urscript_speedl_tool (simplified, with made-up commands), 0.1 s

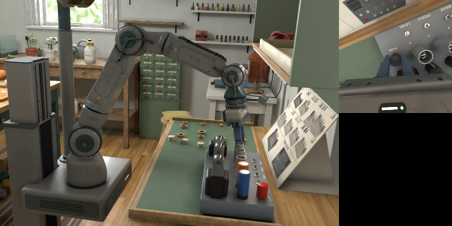R 245 403 1073, 17 98 -8, -42 0 -91, 25. Base. Camera 496, 1 28 96, 100 -4 0

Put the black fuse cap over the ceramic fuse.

speedl(in_tool([0.003, 0.002, 0.001, -0.37, 0.01, 2.13]), a=5)
rq_move(206)
set_base([0.000, 0.000, 0.00])
